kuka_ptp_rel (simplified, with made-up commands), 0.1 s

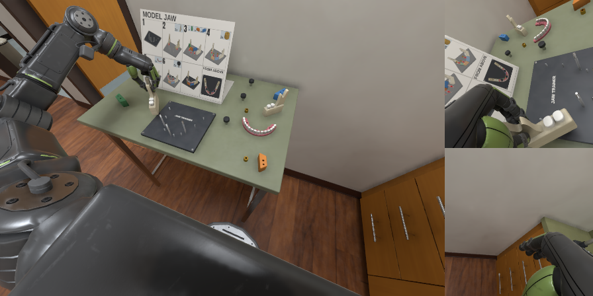R joints 122 69 -86 110 -104 104 -117, 440 -372 1156, 1 -1 -100, 87 -50 1, 96, tips 15 -12 123, 21 106 124, 4 106 125, -13 107 122, -28 104 102. L joints 58 73 -38 74 107 -87 -56, 463 472 981, 0 0 -100, -57 82 0, 7, tips 15 -37 124, 23 -58 126, 7 -59 125, -10 -43 56, -22 -42 51. Torso joints 381. Base. Head 22 56. Camera 88 28 1338, 52 21 -83, 37 -93 0

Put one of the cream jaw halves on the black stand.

R: PTP_REL {A1 0.07, A2 0.03, A3 0.04, A4 0.08, A5 0.04, A6 0.08, A7 0.03}
L: PTP_REL {A1 2.38, A2 -2.42, A3 -1.74, A4 -1.86, A5 -0.03, A6 -2.19, A7 -3.03}
L: GRIP(0.0)
